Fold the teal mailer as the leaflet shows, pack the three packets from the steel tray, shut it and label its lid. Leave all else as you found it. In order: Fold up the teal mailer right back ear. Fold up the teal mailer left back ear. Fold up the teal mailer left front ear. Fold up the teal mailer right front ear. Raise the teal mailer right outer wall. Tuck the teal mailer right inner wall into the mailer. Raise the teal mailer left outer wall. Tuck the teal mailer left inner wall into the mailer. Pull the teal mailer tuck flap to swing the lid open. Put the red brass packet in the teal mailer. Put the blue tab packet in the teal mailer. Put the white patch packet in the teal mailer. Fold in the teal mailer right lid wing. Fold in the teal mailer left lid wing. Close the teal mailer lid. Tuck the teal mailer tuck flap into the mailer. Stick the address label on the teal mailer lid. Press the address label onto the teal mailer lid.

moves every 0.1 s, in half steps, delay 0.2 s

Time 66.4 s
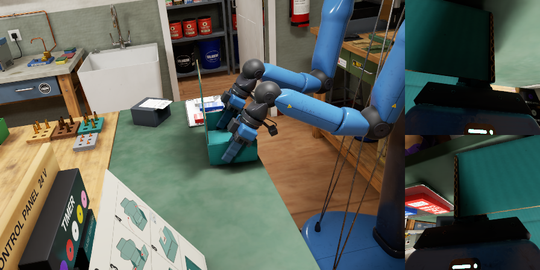C528 R498642534443582497507500400013e598623571 L500642478442581496506500400013e609622476

hold
hold
hold
R479500475500498500500 L486500475500498500500
R458500453500496500500 L472500453500494500500
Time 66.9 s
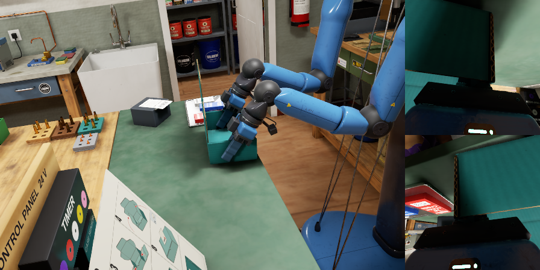C528 R498642535443582496507500400013e598623572 L500642479442581496506500400013e609622476

R449502444500494500500 L467502447501494498500
R448502443499496502500 L468504445501494498500
R449500444499496502500 L468504445501496498500
R454500447500498503500 L473502451501496498500
R472506470500500503500 L487508471
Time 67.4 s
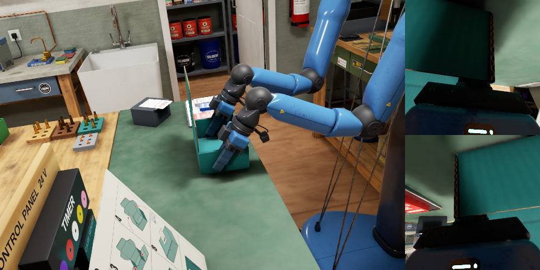C528 R485643521444582493513500401013e585618563 L491643465443582493513501401013e601619473

R490510493499502502517 L500514493
R499502502 L505510503
R499490504
R499474502
R499454502498504503540
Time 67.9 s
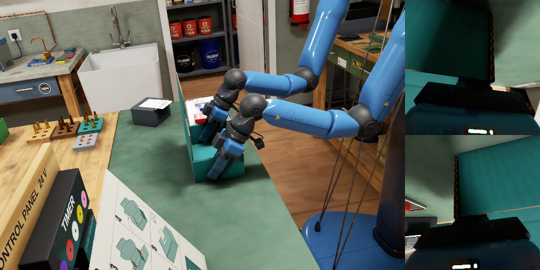C528 R482644517444582492515501401014e581616560 L489644461443582492515501401013e599618472

R508434506496504502531
R515416513492506497500
R512422518475516473500
R503436520458526445500
R498442520451528435500
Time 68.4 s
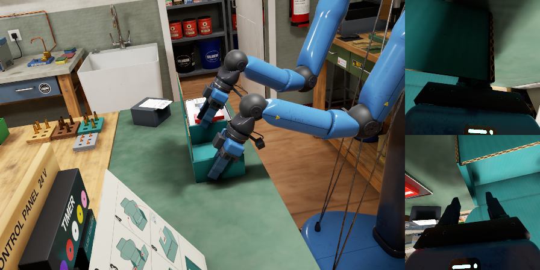C528 R484626519449585488507490401060e576614559 L489645461443582493513500401013e599618472

R496446522449528434500
R498448523443532442500 L500502500499500502500
R496446522438536449500 L500502500
R491448516439534444500
R483450510443528435500
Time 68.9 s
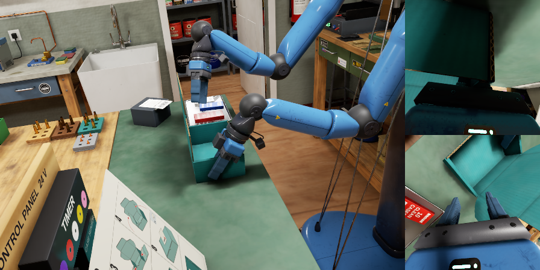C528 R483610524491585449462449423060e555602568 L489645461444582492513500401013e599618472

R476456503453520432500
R471458499461512430500
R471456496458514431500
R469454495453522435500
R469456492451528435500
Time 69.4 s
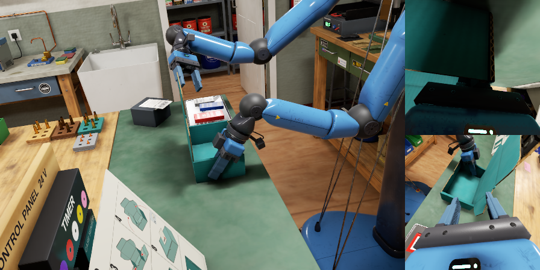C528 R476598525523549416418463457060e541587578 L489645461444582492513500401013e599618472

R468458489449530437500
R477468471460524449500
R490480446476516468460
R500490431489508485460
R506500433495502497460
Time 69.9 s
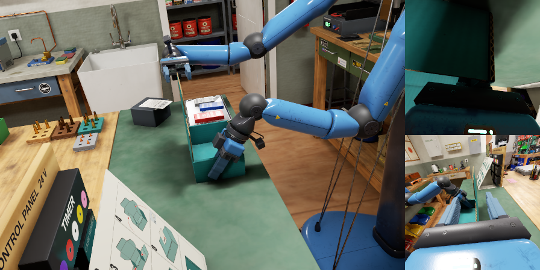C528 R469588518515502401401500485060e541586579 L489645461444582492513500401013e599618472

R505502455
R503502482500500500460
R501500498500500500469
hold
hold
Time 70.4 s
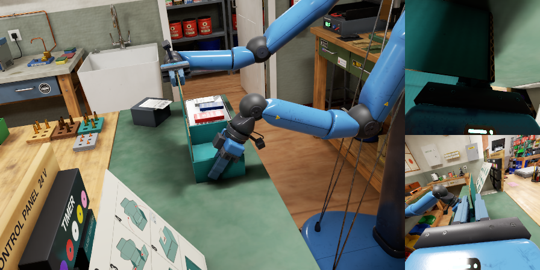C528 R470588508514500401401502486003e542587574 L489645461444582492514500401013e599618472

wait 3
R500500503
R499500504
hold
hold
R514502505495500541500
R525504506489500581500
R527510507488500595500
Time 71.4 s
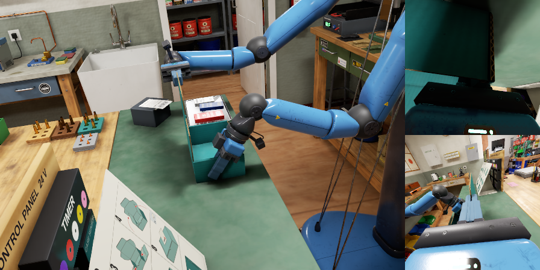C528 R471588509514500401401497486002e543589574 L489645461444582493513500401013e599618472

R524514505488500599500
R519520504488500602500
R514522505488500602500
R509526504489502601500
R506526502488502599500
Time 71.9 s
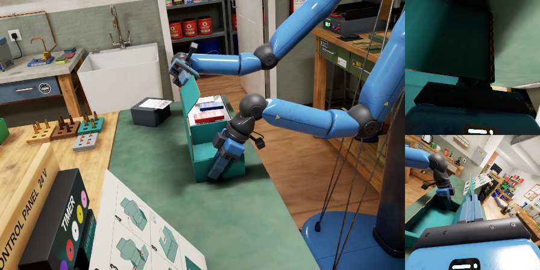C528 R478591510514499401442419493002e549597575 L489645461444582492514500401013e599618472

R502528501489502601500
R496528502489502601500
R492524501490502593500
R488520499491502582500
R490512500492502559500
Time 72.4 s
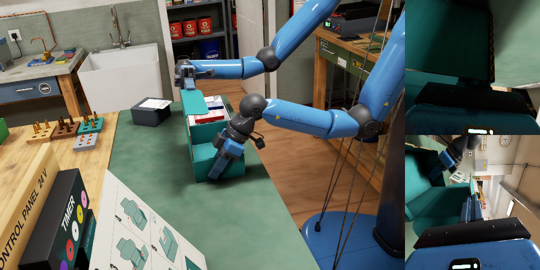C528 R479599510514500401532406505002e550597575 L489645461444582493513500401013e599618472

R494506501496502529500
R502494501502502484500
R506484502509502440528
R503476502512502415500
R496474502512502408500
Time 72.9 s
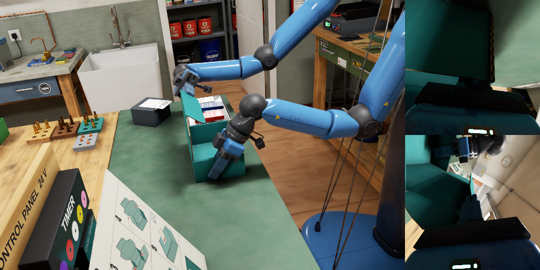C528 R478600510514500401551414507002e549597575 L489645461443582493513500401013e599618472

R490476507512500408500
R487476515511500412500 L500500500499500502517
R493482537508500434500 L500496500
R500490562510500463540 L500490500
R498500582530502497540 L500474500
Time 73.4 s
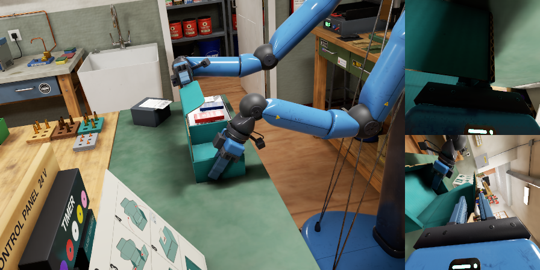C528 R476594513513500401470405496030e548595577 L489645461444582492514500401013e599618472

R491512595553502526540 L500454500500500500540
R488528595565500537500 L508432496
R489544591566500538500 L515416489500504500500
R497556584566500538500 L513412475502526501500
R507560576565502537500 L508416461503548500500
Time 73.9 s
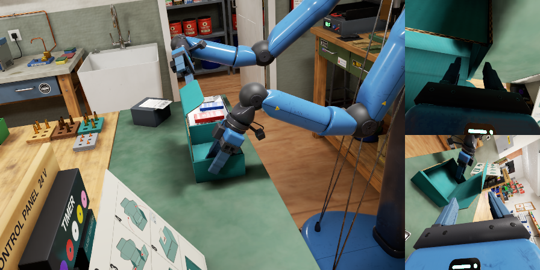C528 R474598537508542409479412458070e547594586 L490632460443582492513500401066e595617471

R526560563562506540500 L505422455501558498500
R546556553559508545500 L501428454501560498500
R562558547560504543500 L491426461503564500500
R571560546565502537500 L477422474503566500500
R573562545569500530500 L463422486500564503500
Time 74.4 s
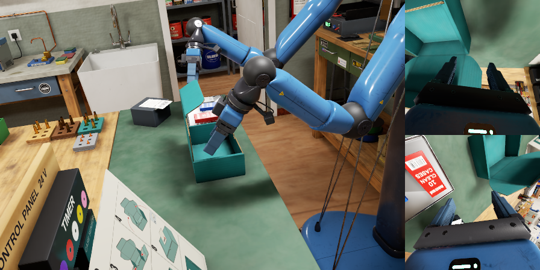C528 R480613556478583449503448414084e564609583 L492610450447582521466502406070e582607456

R572560544569498525500 L452426498500562507500
R549540531546498515500 L464450502500540507500
R519516511 L487480501
hold
R501502498501500498500 L499500502502500501500
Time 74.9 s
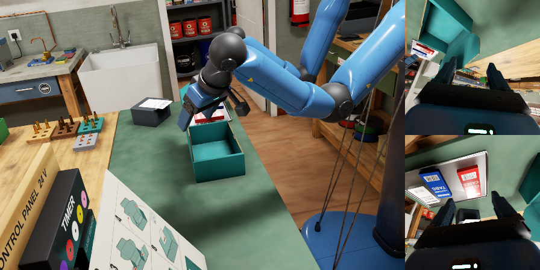C528 R496627567457590496510500400084e586621577 L483593447461580545425500434070e567589446

L500502500
hold
hold
hold
L500498503
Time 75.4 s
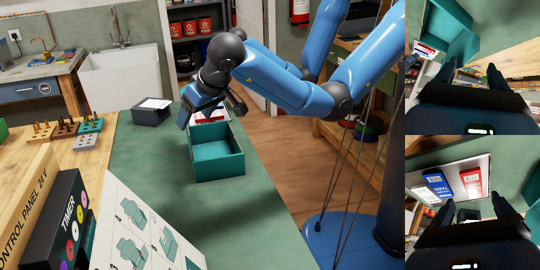C528 R497627567458591496510500400084e586621577 L482593447461580546424500434070e567590446

L499496504
hold
hold
R487526498500498500497
R471554496500496500500
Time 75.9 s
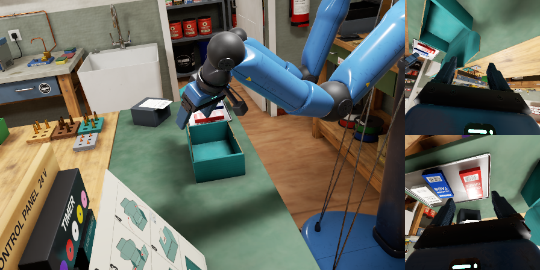C528 R497627567458591496510500400084e586621577 L482593447460580545425500434070e567590447

R465564494500496500500
R467562494499496502497
R478550496
R490534497500500500497
R498520499500500500500
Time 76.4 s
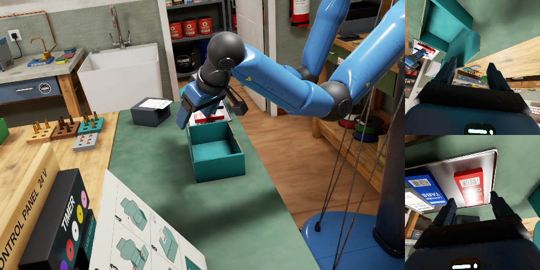C528 R489642566458591494513500401079e586621577 L482593447460580545425500434070e567590446

R500510500499500502497
hold
R500502500500500500497
hold
R500500500500500500497
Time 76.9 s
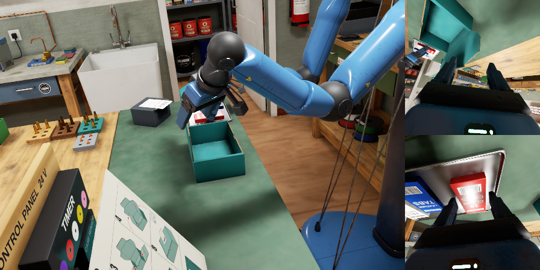C528 R488646566458591494513500401070e587621578 L482593447460580545425500434070e567590446

hold
R502498501500500500497
hold
R500500500500500500497
hold
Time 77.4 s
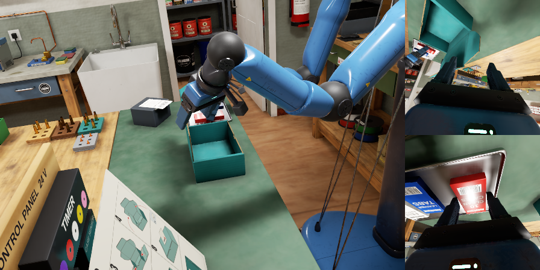C528 R488646566458591494513500401064e587621578 L482593447460580546425500434070e567590446

R500498500500500500497
hold
R500500500502500501497
hold
hold
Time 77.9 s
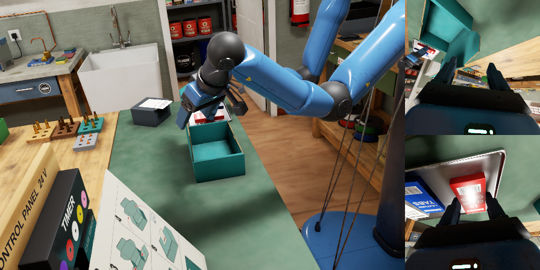C528 R488646566458591494513500401056e587621577 L482593447460580546425500434070e567590446

R501492498
R500458493
R499420484
R498416464
R499432440
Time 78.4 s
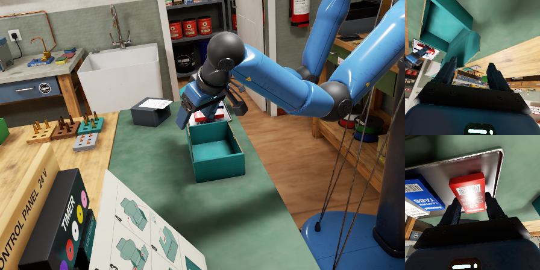C528 R488640565458591495513500401056e584620576 L482593447461580545425500434070e567590446

R501454420
R506470406498498499500
R509482401
R509486398
R508488400
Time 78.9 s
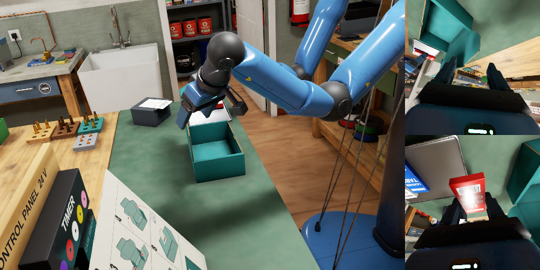C528 R489625544458591494513500401056e577616567 L482593447460580545425500434070e567590446

R506490399
R502494398
R497496397
R493500397
R492500405
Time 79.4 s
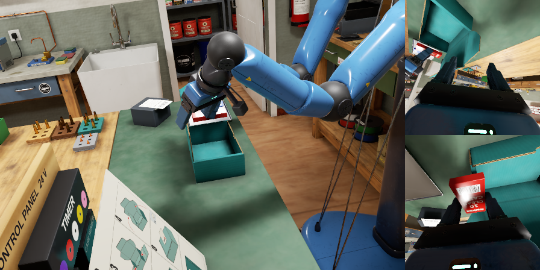C528 R490623516458591494513500401056e573610553 L482593447460580545425500434070e567590447

R496500443
R500498483
hold
hold
hold
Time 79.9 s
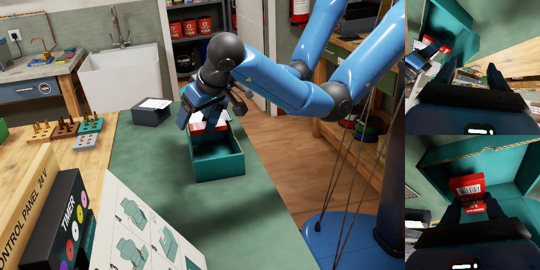C528 R489624499458591494513500401056e570606546 L482593447460580546425500434070e567590446

hold
R498536499
R497574500
R499588502
R499580502
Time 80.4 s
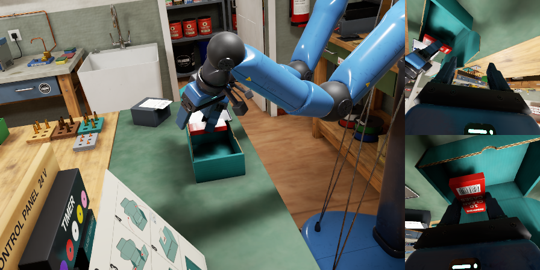C528 R488630499458591494514500401056e572608548 L482593447460580546425500434070e567590446

R500558500
R500534500500500500512
R503514500
R502502501
hold
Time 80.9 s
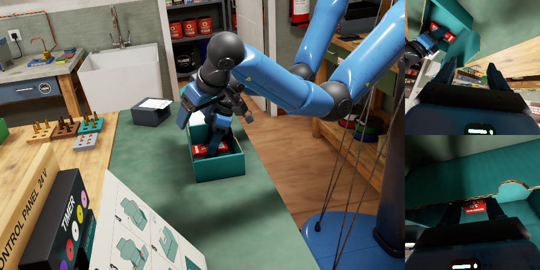C528 R488646499458591494514500401056e575610550 L482593447460580545425500434070e567590446

hold
hold
R501490498500500500510
R503450500
R508408503
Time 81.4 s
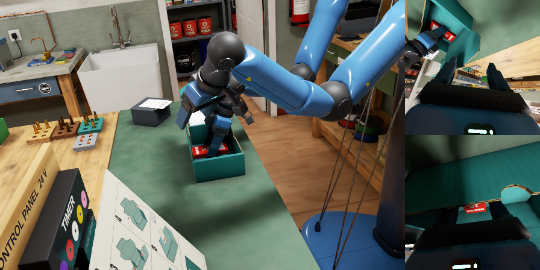C528 R488644499459591494514500401078e575610550 L482593447460580545425500434070e567590446

R517404517
R525420537
R531450567
R535478592
R532494607
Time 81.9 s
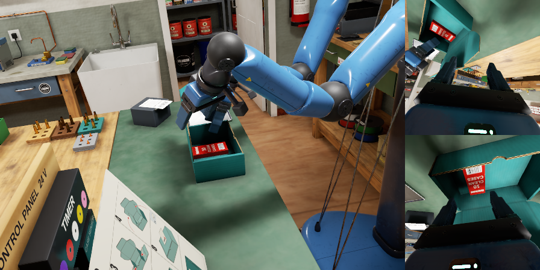C528 R493624507458591494514500401078e574610552 L482593447460580546425500434070e567590446

R526498612500502500500
R519502614502504501500
R512506617503506500500
R508508616501506498500
R506508615500506500500
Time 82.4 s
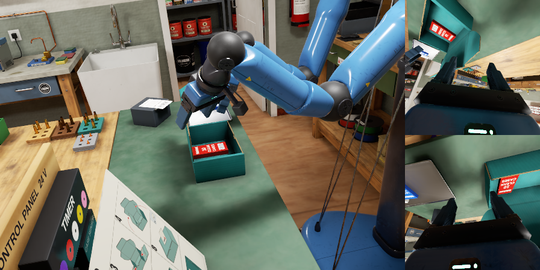C528 R499623538458590495511500401078e583618567 L482593447460580546425500434070e567590446

R505508617500506500500
R503508616501506498500
R504506614503508500500
R504506614502508501500
R504506614500506500500
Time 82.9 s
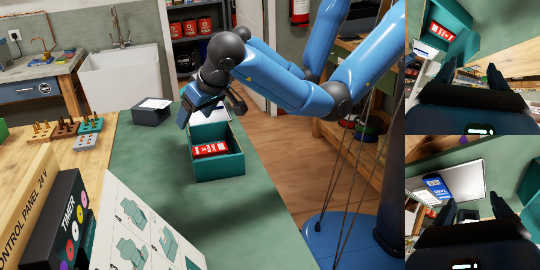C528 R500626570458591497506500400078e588621578 L482593447460580546425500434070e567590446

R506506605500506500500
R505504565
hold
hold
hold
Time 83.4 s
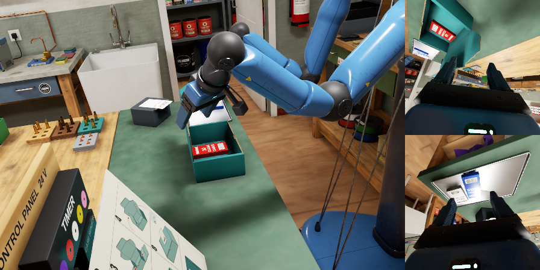C528 R501627592458591498502499400078e590622584 L482592448460580545425500434070e567590446

hold
hold
R497528500500500500497
R491556499500500500496
R492564497
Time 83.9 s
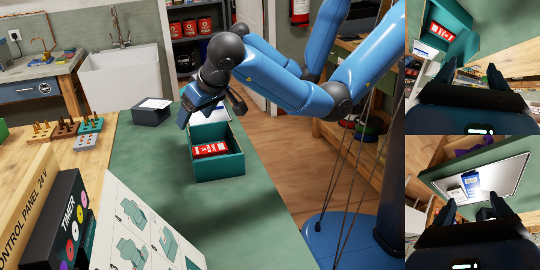C528 R501629591458591499502500400078e591622584 L482593447460580545425500434070e567590446

R492560497
R492548497
R494534498500500500497
R496522499
R498512499500500500497
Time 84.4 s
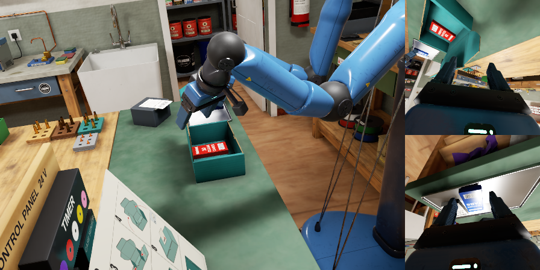C528 R499644591458591499502500400071e596623583 L482593447460580545425500434070e567590446

hold
R502500501500500500497
hold
R500500500500500500497
hold
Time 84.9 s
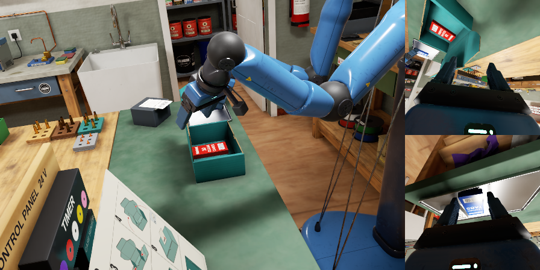C528 R498646591458591499502500400065e596624583 L482593447460580546425500434070e567590446

R500498500500500500497
hold
R500500500500500500497
hold
R500500500500500500497
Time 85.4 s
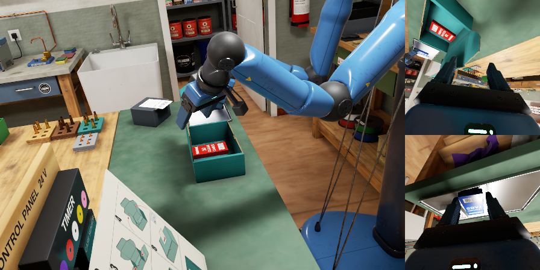C528 R498646591458591499502500400056e596624583 L482593447460580545425500434070e567590446

hold
R502498501500500500497
hold
R500500500500500500497
hold
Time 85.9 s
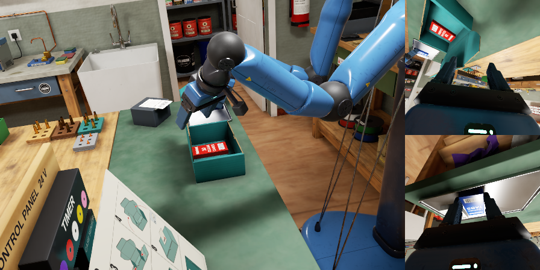C528 R498646591458591499502500400050e596624583 L482593447460580545425500434070e567590446

hold
R501492498
R498458489
R495422477
R489420453500498500500
R486438426500494500500
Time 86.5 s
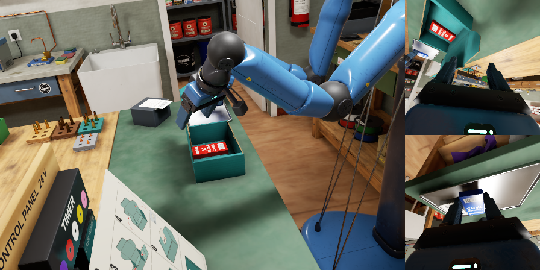C528 R498637588458591499502500400049e592623583 L482593447460580545425500434070e567590446

R488458407500494500500
R495474398500494500500
R501484392500494500500
R505488390500494500500
R505490390497494500500
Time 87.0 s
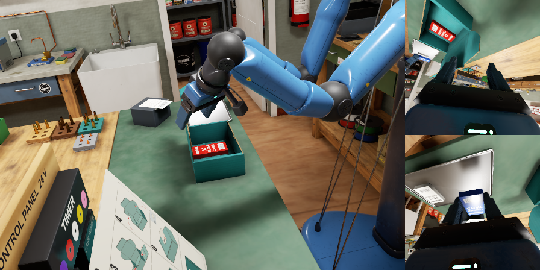C528 R496626563458591498507501400049e584620575 L482593447461580545425500434070e567590446

R504490392497494500500
R505492390500494500500
R505492390500494500500
R503492389
R503494389500496500500
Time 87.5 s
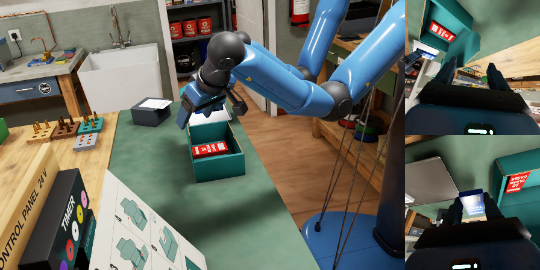C528 R497624532458591495512500401049e580617563 L482593447460580545425500434070e567590447

R500498390
R499500391
R498500390497500500500
R498500390
R498500390
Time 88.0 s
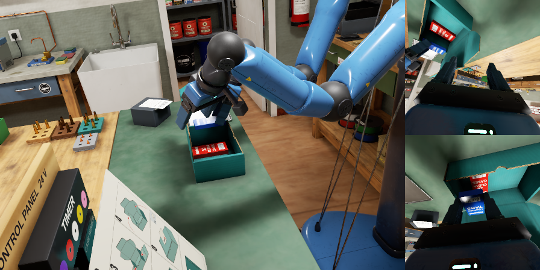C528 R497623500458591495513500401049e575609548 L482593447460580545425500434070e567590447

R499500398
R500500438
R500498483
hold
R499498504
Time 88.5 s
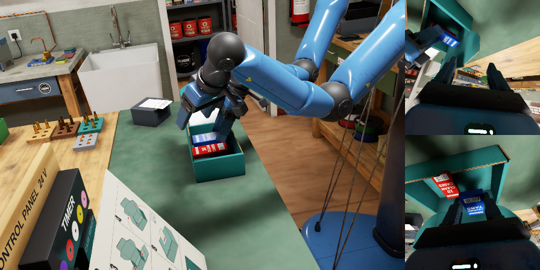C528 R497624480458591495513500401049e573601536 L482593447460580546425500434070e567590446

hold
hold
R500536500
R500574500
R500588500
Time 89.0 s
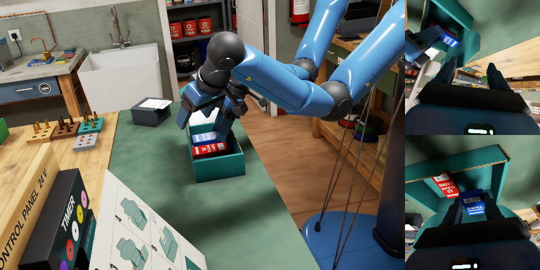C528 R497627480458591494514500401049e573602537 L482593447460580546425500434070e567590447

R500580500
R500558500
R500534500500500500513
R502514501
hold
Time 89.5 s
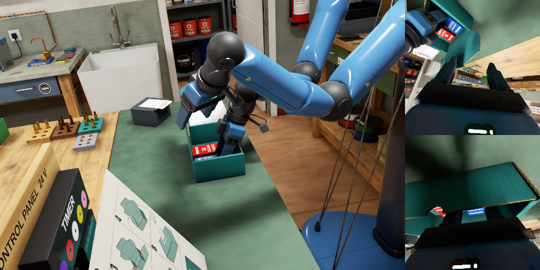C528 R496646480458591494514500401049e576606540 L482593447460580545425500434070e567590446

hold
hold
R500500500
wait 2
R500492500500500500518
R502452501
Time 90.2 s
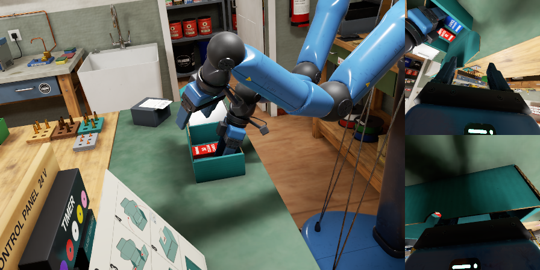C528 R496646480458591494514500401062e576606540 L482593447460580546425500434070e567590446

R503410502
R504404515
R506420533
R503450564
R498478592
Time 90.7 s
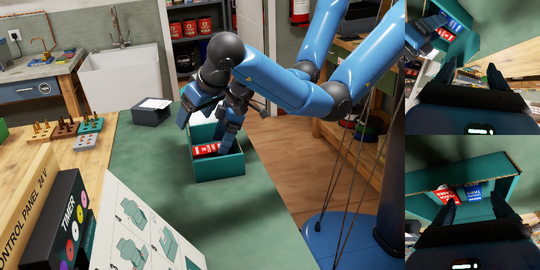C528 R497628482458591494514500401080e574604539 L482593447460580546425500434070e567590446

R495492607
R494496611
R494498611
R495500610
R497502611
